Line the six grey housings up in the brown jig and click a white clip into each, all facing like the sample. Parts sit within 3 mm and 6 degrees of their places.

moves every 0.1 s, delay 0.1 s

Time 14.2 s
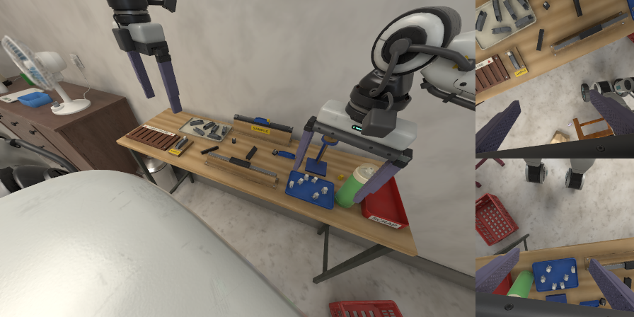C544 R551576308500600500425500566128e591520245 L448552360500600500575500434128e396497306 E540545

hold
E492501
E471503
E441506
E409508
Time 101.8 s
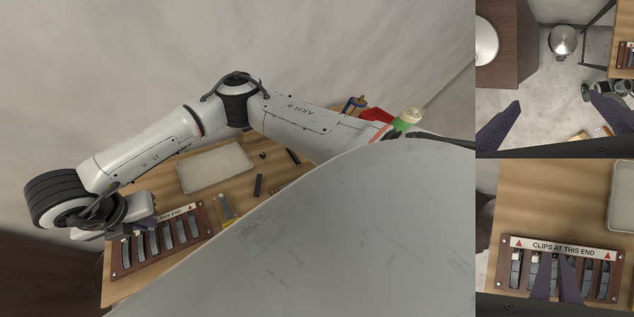C551 R438617283495599514592500539011e501544321 L362549215500600501583500556128e401494152 E465552

R500507500
hold
hold
R500501500501500500513
hold
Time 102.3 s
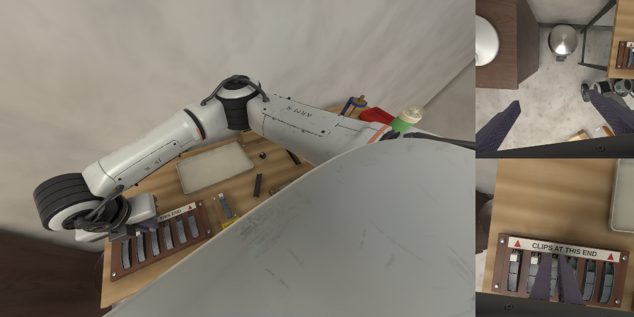C551 R438619283494599514592500539011e501545320 L362549215500600501583500556128e401494152 E465552

hold
hold
hold
hold
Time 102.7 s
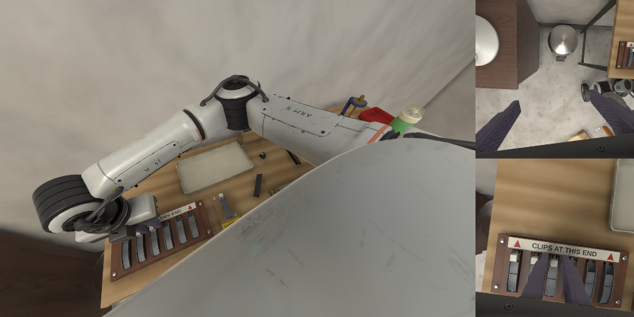C551 R438620283494599515592500539024e501545320 L362549215500600501583500556128e401494152 E465552

R500496500
R500491500
R502486501
R506482503
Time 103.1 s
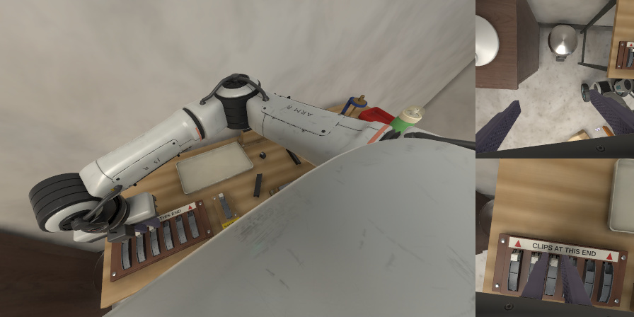C551 R438618283494599515592500539024e501544320 L362549215500600501583500556128e401494152 E465552

R516483508499502500500
R530490515499504500500
R542496523499505499500e538494527
R550499529499506499500
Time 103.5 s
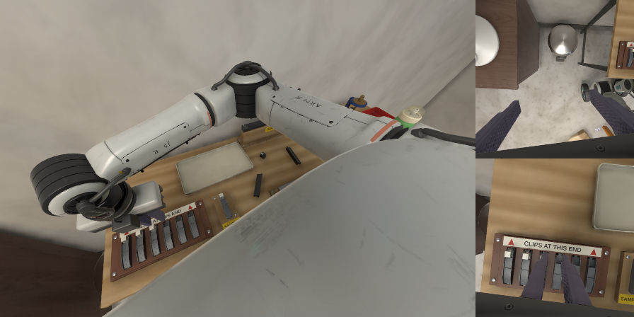C551 R446612287494599514593500536024e507541326 L362549215500600501583500556128e401494152 E465552

R554500532499506499500
R555501534498506499500
R555500536498507499500
R555500536499507498500
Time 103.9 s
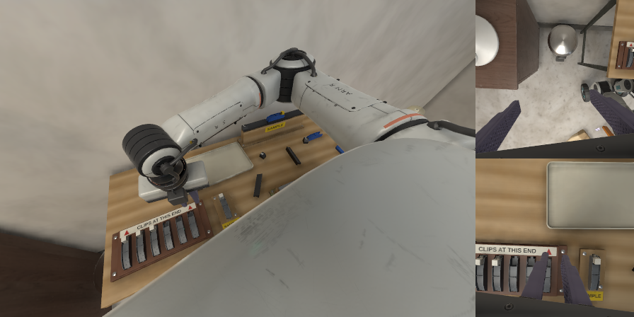C551 R468611300495599512596501528024e531540337 L362550215500600501583500556128e401494152 E465552

R555501535499507498500
R556501535499507499500e571494497
R556500534499506499500e572493490
R556500532499506499500e569496482
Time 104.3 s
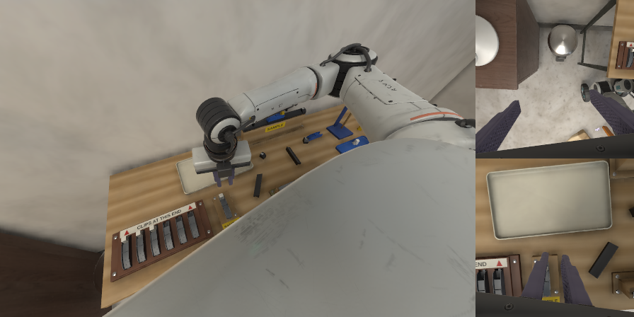C551 R493611316497599511598501517024e563539339 L362550215500600501583500556128e401494152 E465552

R557501530499507499500e567496475
R558500528499507499500
R559499526499507499500
R560500524499506499500
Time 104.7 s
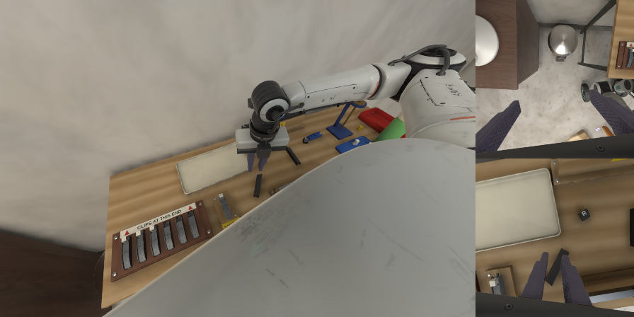C551 R518612329499600509600501508024e593537328 L362550215500600501583500556128e401495152 E465552

R560500522499506499500
R561500519499507499500
R563500517499507499500
R563500515499507499500e529497454
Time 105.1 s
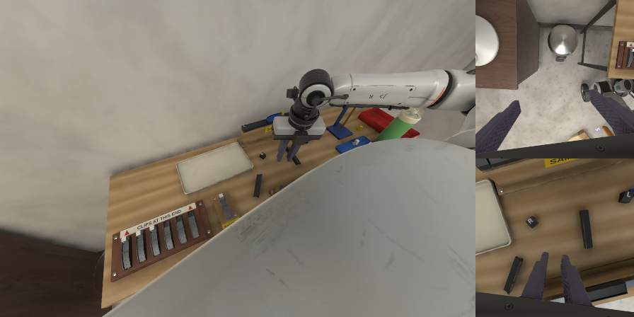C551 R544612338500600507600501498024e615535308 L362550215500600501583500556128e401495152 E465552

R564500513499507500500e523500455
R565500511499506500500e518500457
R565500509498506499500e513499464
R565500508498506499500e509498469
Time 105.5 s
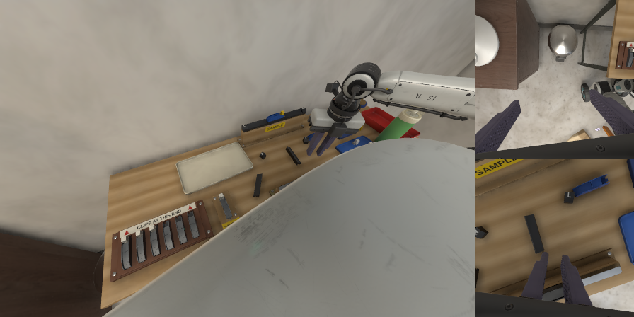C551 R572611344500600505599501488024e625534287 L362550215500600501583500556128e401494152 E465552

R566500508499506500500e506498474
R566500507499507500500e504499480
R566502507499507499500e502499488
R565506509499506499500e501500495
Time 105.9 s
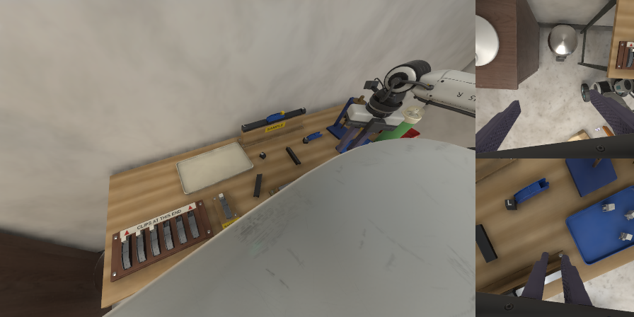C551 R601611347499600502598501478024e628533276 L362550215500600501583500556128e401495152 E465552

R562511510499506499500e500503502
R557515510499506500500e499504509
R546515510500504499500e498502512
R530512509500503499500e498502512
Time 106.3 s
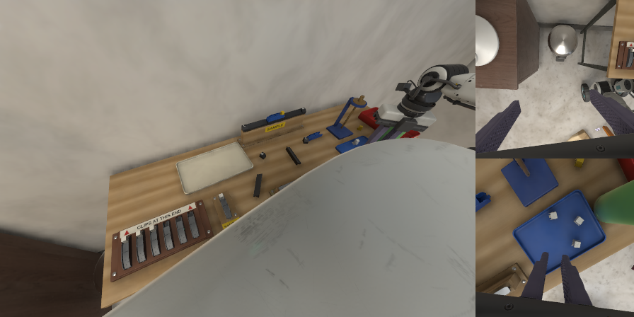C551 R629616350499600500595501469024e628534276 L362550215500600501583500556128e401494152 E465552

R516507506e498502508
hold
hold
hold
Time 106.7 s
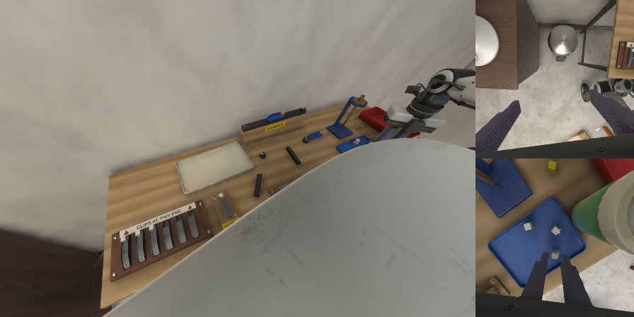C551 R638618352499600500594501466024e628535280 L362549215500600501583500556128e401494152 E465552

hold
hold
R500506500500501500500
R501511500
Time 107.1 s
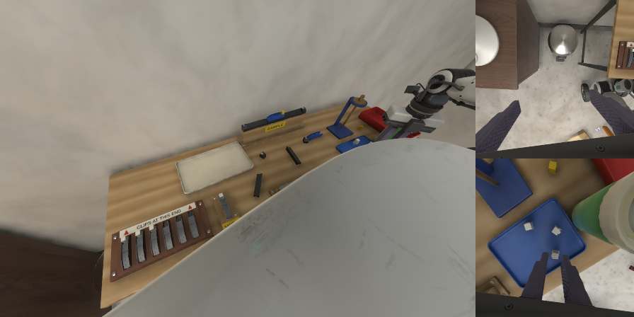C551 R638619353500600500594500466024e628534280 L362549215500600501583500556128e401494152 E465552

R500510501
R500506500500500500476
R500503500
hold
